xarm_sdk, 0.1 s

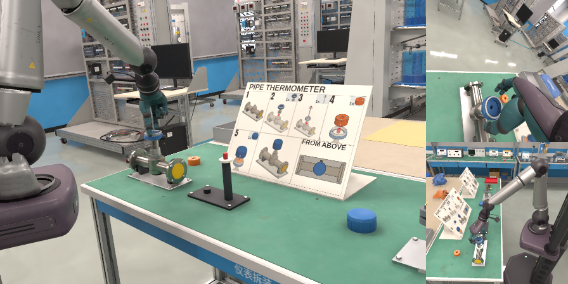R 390 299 964, 0 -2 -100, 30 95 -2, 73, tips 15 3 125, 24 90 126, 6 91 126, -10 40 66, -22 39 60. Base. Camera 190 -858 1214, 31 92 -26, 94 -34 -8
arm.set_servo_cartesian([389.7, 299.5, 964.1, -179.0, 0.5, 162.6])
arm.set_gripper_position(643)
arm.move_thumb(15.4, 2.8, 124.5)
arm.move_index(24.1, 89.9, 125.6)
arm.move_middle(5.9, 90.8, 125.7)
arm.move_ring(-10.2, 40.2, 66.3)
arm.move_little(-21.7, 38.8, 59.5)
base.move(0.0, 0.0, 0.0)

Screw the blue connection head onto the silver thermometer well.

arm.set_servo_cartesian([390.9, 299.8, 964.3, -179.5, 0.3, 197.1])
arm.move_thumb(15.4, 2.6, 124.5)
arm.move_index(24.1, 89.7, 125.7)
arm.move_middle(5.9, 91.1, 125.6)
arm.move_ring(-10.3, 40.2, 66.5)
arm.move_little(-21.4, 38.8, 59.5)
base.move(-0.1, 0.1, 0.0)
